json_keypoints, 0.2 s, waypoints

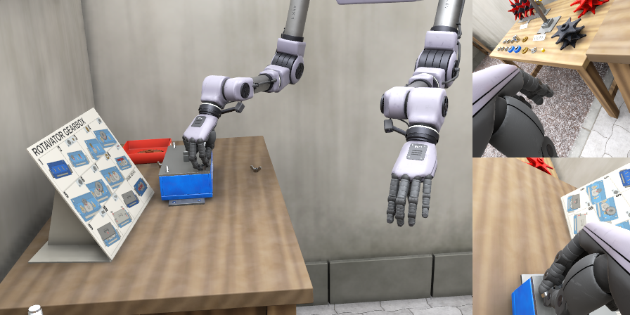R 485 -335 919, 0 1 -100, 100 -1 0, 0, tips 8 36 123, 20 41 120, 5 60 126, -12 42 56, -28 39 51. L 594 245 929, 0 0 -100, -100 0 0, 96, tips 15 12 123, 26 -105 124, 5 -106 125, -16 -106 122, -40 -102 103. Base. Camera 1641 518 1369, -80 -52 -29, -53 85 -5
{"right": {"points": [484.6, -336.8, 1038.6, 475.0, -335.3, 918.6, 495.0, -335.5, 918.7], "thumb": [7.7, 36.3, 123.2], "index": [20.0, 40.9, 119.7], "middle": [5.0, 59.9, 125.6], "ring": [-11.7, 42.1, 55.8], "little": [-27.5, 39.1, 51.4]}, "left": {"points": [594.4, 244.4, 1048.7, 536.4, 244.6, 928.7, 652.4, 244.6, 928.7], "thumb": [15.0, 12.0, 123.1], "index": [25.9, -105.4, 124.4], "middle": [5.0, -106.2, 125.3], "ring": [-16.1, -106.3, 121.7], "little": [-39.7, -102.0, 103.2]}, "base": [0.0, 0.0, 0.000]}

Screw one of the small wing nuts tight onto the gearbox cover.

{"right": {"points": [489.0, -340.5, 1038.6, 479.5, -337.2, 918.6, 498.5, -343.3, 918.6], "thumb": [24.2, 83.4, 91.8], "index": [19.9, 38.7, 117.6], "middle": [5.0, 31.9, 108.6], "ring": [-11.5, 41.9, 56.0], "little": [-27.5, 39.9, 50.5]}, "left": {"points": [595.6, 242.8, 1049.1, 537.8, 242.8, 929.0, 653.8, 242.7, 929.1]}, "base": [0.0, -0.1, 0.000]}
